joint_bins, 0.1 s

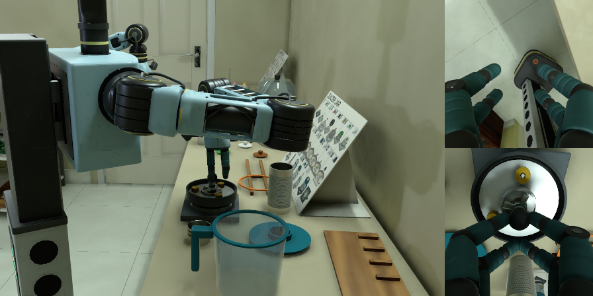R joints 82 34 -88 127 -99 94 -150, 337 -65 103, 5 -3 -100, 45 89 0, 18, tips 18 -17 130, 19 18 130, -19 5 126, -19 -6 127. L joints 122 106 -99 134 -80 112 -32, 289 392 215, 0 0 -100, 47 -88 0, 42, tips 18 29 131, 19 -29 131, -19 -29 131, -19 29 131. Torso joints 678. Base. Camera -199 -992 521, 48 82 -31, 87 -50 2

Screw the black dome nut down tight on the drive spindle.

128 129 128 129 131 130 175 7 129 127 129 128 129 128 128 129 128 128 127 128 128 127 128 127 129 129 128 97 128 128 128 128 128 128 128 128 128 128 128 128 127 128 128 128
